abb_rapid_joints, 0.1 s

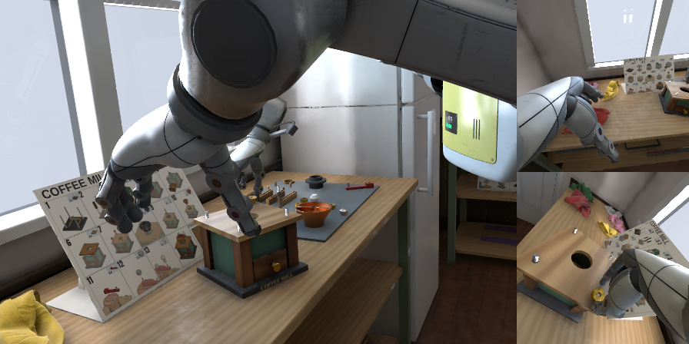R joints 116 64 -144 111 -119 4 -125, 551 -246 156, -1 0 -100, 80 60 -1, 23, tips 14 20 134, 16 72 136, 7 47 80, -11 44 71. L joints 23 80 0 105 110 -67 12, 582 419 342, -9 -50 -86, -94 33 -10, 104, tips 9 10 133, 25 -112 135, 6 -113 135, -11 -113 131. Torso joints 752. Base. Camera 514 845 473, 0 -97 -23, -100 2 -8
T_ROB_R: MoveAbsJ [116.0,64.1,-143.8,111.4,-118.8,4.4,-124.6], vmax, fine, tool0;
T_ROB_R: g_MoveTo 23.4;
T_ROB_R: Set_thumb [13.5,19.9,134.4];
T_ROB_R: Set_index [16.4,71.9,135.5];
T_ROB_R: Set_middle [6.9,47.1,80.0];
T_ROB_R: Set_ring [-10.6,43.7,71.3];
T_ROB_L: MoveAbsJ [22.6,79.6,0.0,104.8,110.3,-67.1,12.3], vmax, fine, tool0;
T_ROB_L: g_MoveTo 103.7;
T_ROB_L: Set_thumb [8.8,9.9,133.1];
T_ROB_L: Set_index [24.9,-112.5,134.8];
T_ROB_L: Set_middle [6.5,-112.6,135.3];
T_ROB_L: Set_ring [-11.3,-113.1,131.3];
Set_torso [751.6];
Set_base [0.0,0.0,0.0];

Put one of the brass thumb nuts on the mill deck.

T_ROB_R: MoveAbsJ [116.1,64.0,-143.8,111.3,-118.9,4.2,-124.7], vmax, fine, tool0;
T_ROB_R: g_MoveTo 18.8;
T_ROB_R: Set_thumb [13.6,22.2,134.4];
T_ROB_R: Set_index [16.4,66.9,135.6];
T_ROB_R: Set_middle [6.8,47.1,79.6];
T_ROB_R: Set_ring [-10.6,43.7,71.1];
